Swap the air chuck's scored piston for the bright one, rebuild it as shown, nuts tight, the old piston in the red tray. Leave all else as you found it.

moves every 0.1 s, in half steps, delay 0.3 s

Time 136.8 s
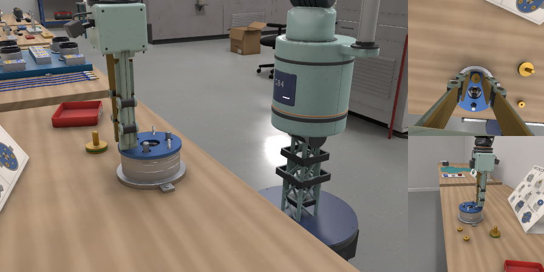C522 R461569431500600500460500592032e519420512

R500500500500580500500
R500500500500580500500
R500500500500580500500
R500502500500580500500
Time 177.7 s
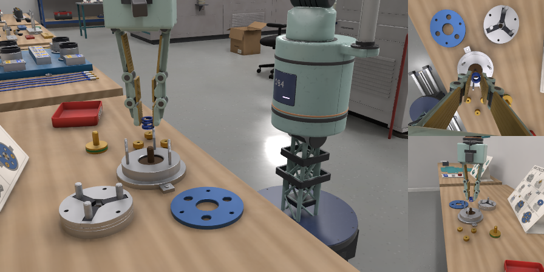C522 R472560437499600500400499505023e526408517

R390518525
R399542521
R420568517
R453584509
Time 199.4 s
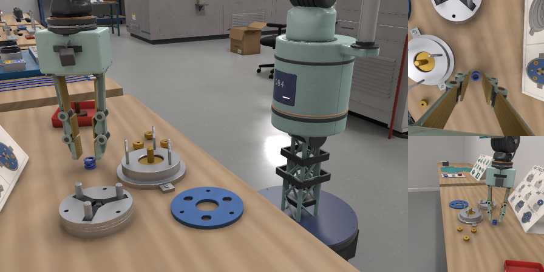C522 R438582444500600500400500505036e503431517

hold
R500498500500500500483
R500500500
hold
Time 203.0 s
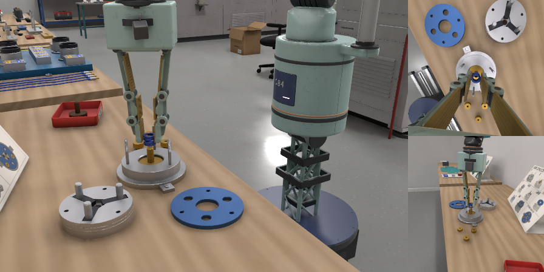C522 R472569437500600500400500505023e525413515

R500510500
R500510500
R500510500
R500512500
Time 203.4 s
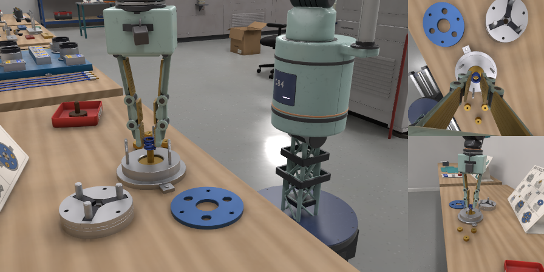C522 R472571436500600500400500505023e524414514

R500512500
R500510500
R500510500
R500510500
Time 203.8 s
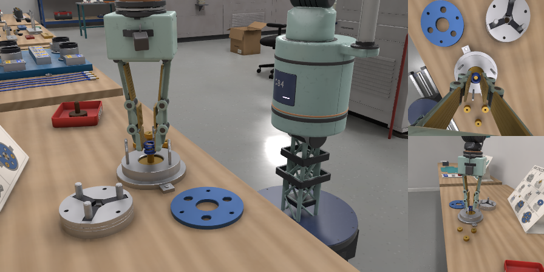C522 R472574436500600500400500505023e524415513

R500510500
R500510500
R500510500
R500510500
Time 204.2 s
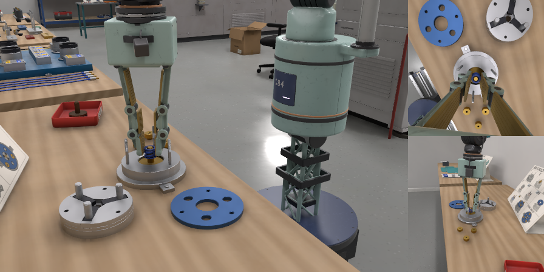C522 R472576436500600500400500505023e523417512

R500508500
R500508500
hold
hold
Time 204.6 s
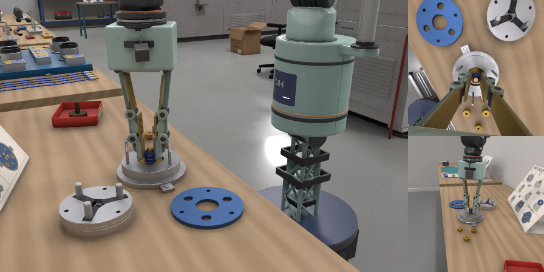C522 R472578436500600500400500505023e523418512

R500502500500500500512
hold
hold
hold
hold
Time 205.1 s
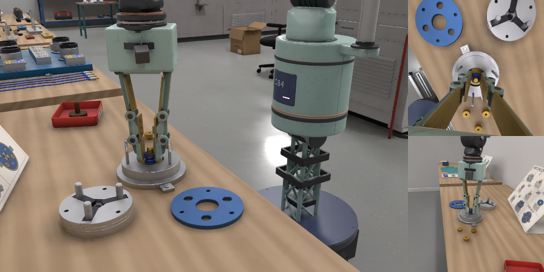C522 R472579436500600500400500505023e522418511

hold
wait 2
R500488500
R500472500
R502446501
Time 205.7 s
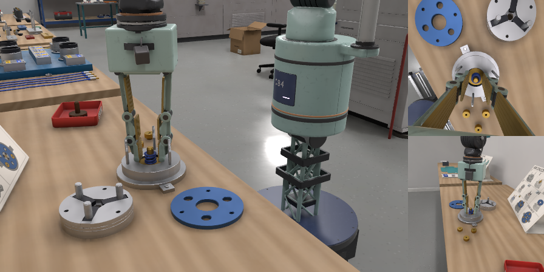C522 R472579436500600500400500505036e522418511

R500428500500500500540
R500428500501500498540
R496442495501500498540
R488468477501500498540
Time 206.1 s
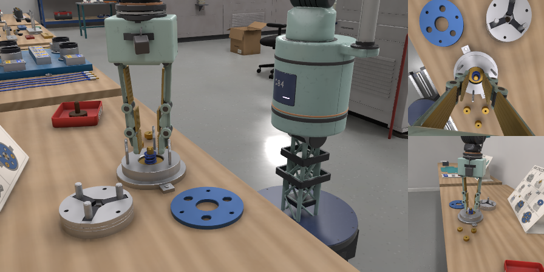C522 R472573436500600500400500505036e524415513

R479488453503500499540
R466502424503500499540
R458506403500500500540
R457504397499500502535
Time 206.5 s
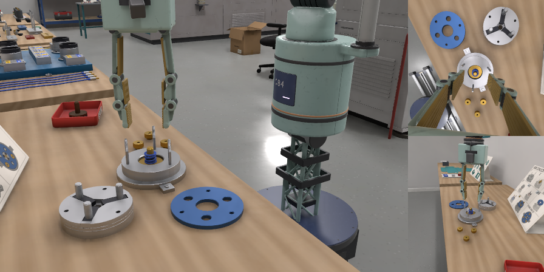C522 R471560434500600499400500505072e526410516

R458506398
R461512409
R464524420
R472534434
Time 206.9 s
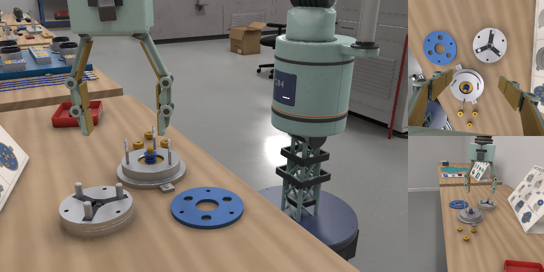C522 R463559416501600501400501505129e521428505

R480544455
R488546477
R494536490
R499520495
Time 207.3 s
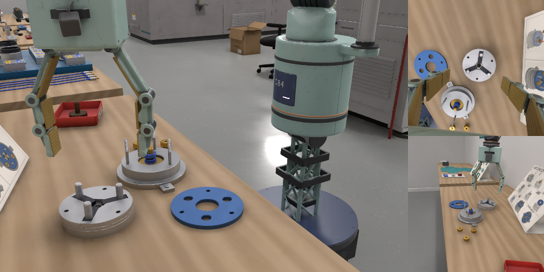C522 R455563399501600502400501505135e516453495

hold
R500504500
hold
hold
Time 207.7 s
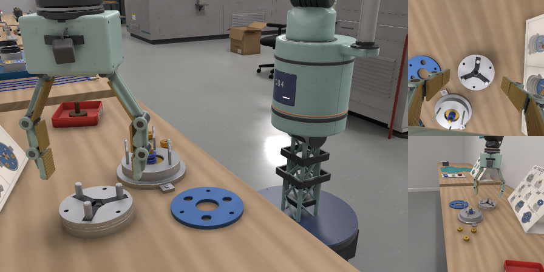C522 R454570396500600501400500505135e515461492

R500512500
R500526500
R498546499
R498556499
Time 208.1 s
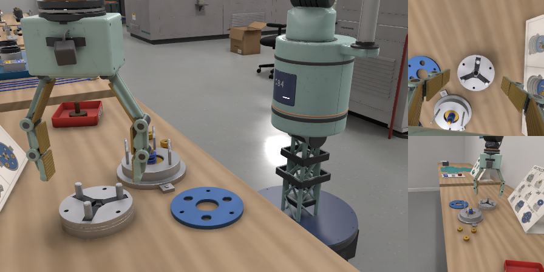C522 R454571396500600500400500505135e515460493

R500554500
R500542500
R500526500
R500518500
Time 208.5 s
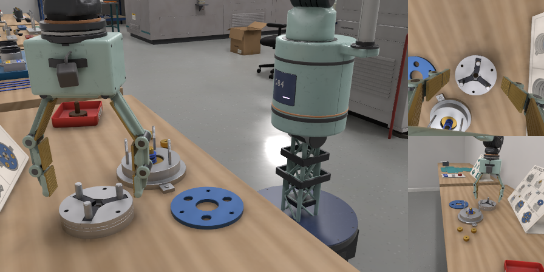C522 R454579395500600501400500505135e515464491

hold
hold
hold
R500500500500500500477
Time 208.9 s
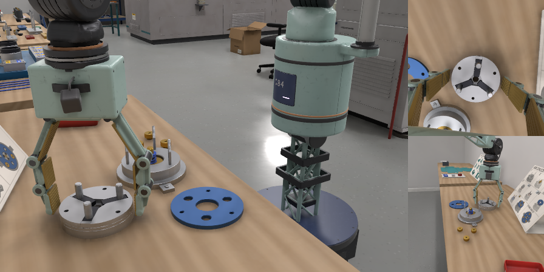C522 R454586396500600501400500505135e514468491

hold
hold
hold
hold
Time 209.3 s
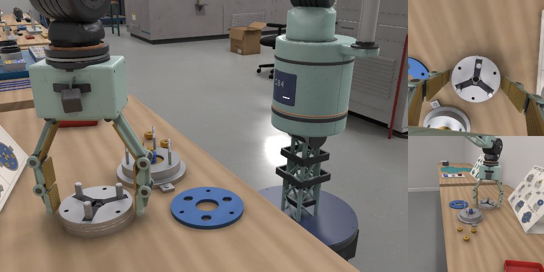C522 R454586396500600500400500505135e514467491

hold
hold
R498500499500500500492
hold
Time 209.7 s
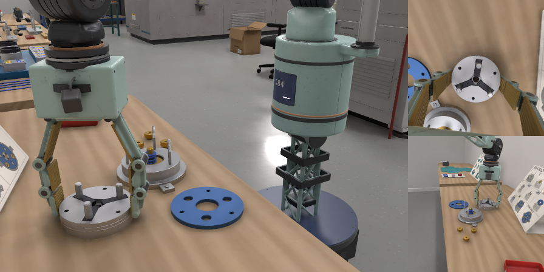C522 R454586396500600500400500505119e514467491

hold
R500500500
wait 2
R500494500
R500488500
R498472499
R500456500
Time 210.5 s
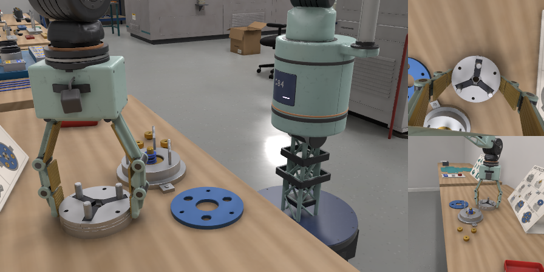C522 R454586396500600500400500505119e514468491

R500448500
R500444500
R500442500
R502444501
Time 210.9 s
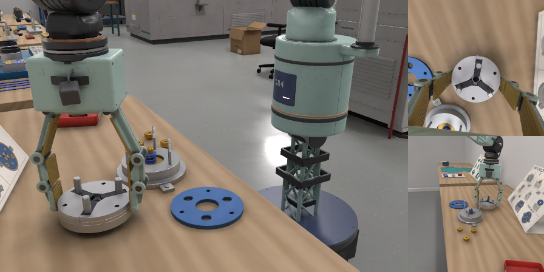C522 R454584395500600500400500505119e514465491

R503452507
R505452515
R512446530
R520448545
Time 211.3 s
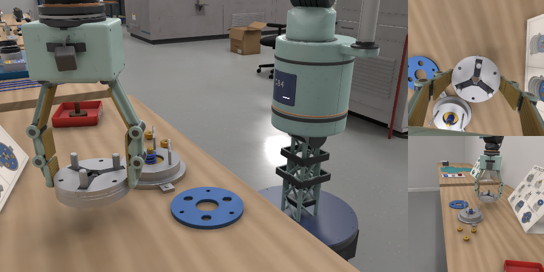C522 R454571396500600500400500505119e515460493

R527458560
R533470573
R535484582
R536488584
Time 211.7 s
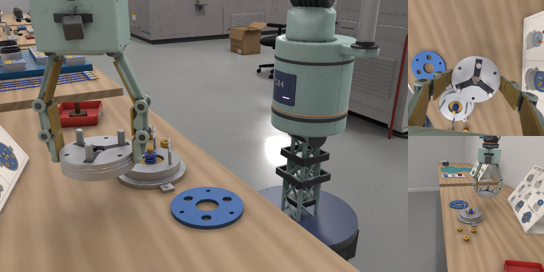C522 R456562401500600499400500505119e518445498

R535492582
R536492577
R530492567
R524494554
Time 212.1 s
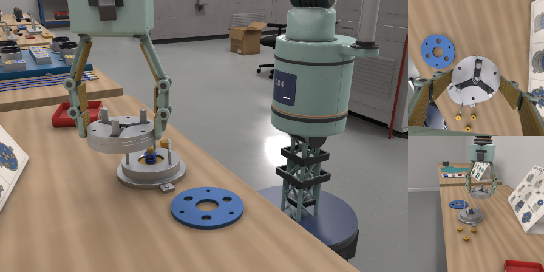C522 R463560416499600498400499505119e523422509

R515502537
R512510523
R506512510
R502508501
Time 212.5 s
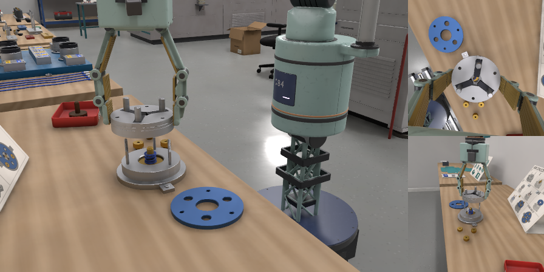C522 R470559433499600498400499505119e526410516

hold
R500496500
hold
hold
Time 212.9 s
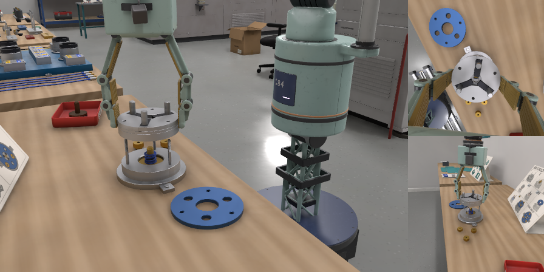C522 R472563436500600500400500505119e526410516

hold
R500498500
R500502500
R500506500
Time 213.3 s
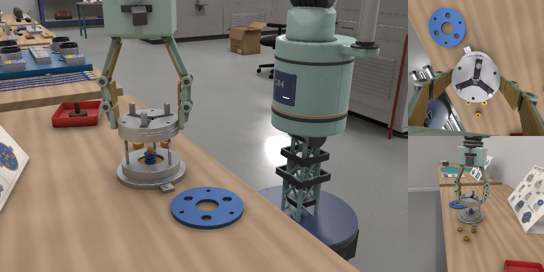C522 R472563436500600500400500505119e526410516

R499506502
R500506500
R502504501
R502504501
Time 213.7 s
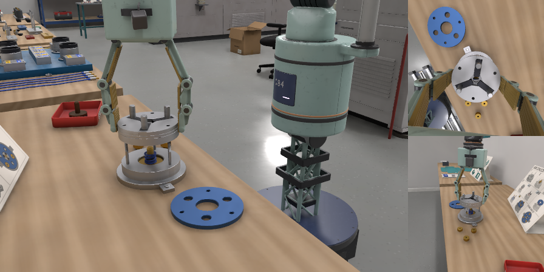C522 R472565436500600500400500505119e525411516

R500504500
R500504500
R500504500
R500504500
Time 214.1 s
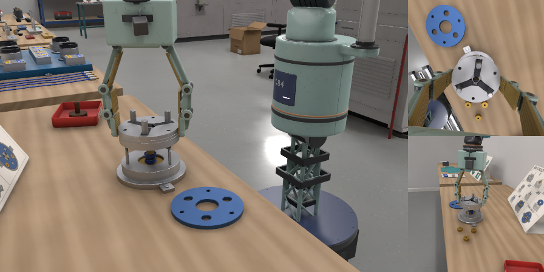C522 R472567437500600500400500505119e525412515

R500504500
R500504500
R500504500
R500506500
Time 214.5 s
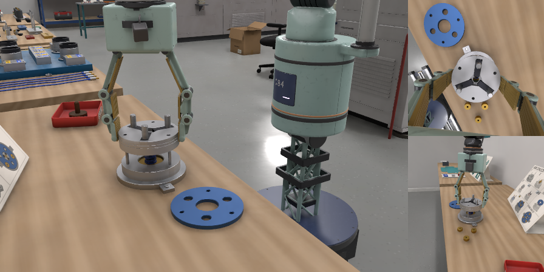C522 R472570436500600500400500505119e524414514

R501506503
R500506500
R500504500
R500504500
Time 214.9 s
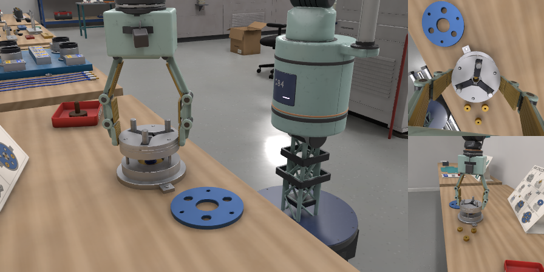C522 R472572436500600500400500505119e524415513

R499504502
R500506500
R500504500
R500504500
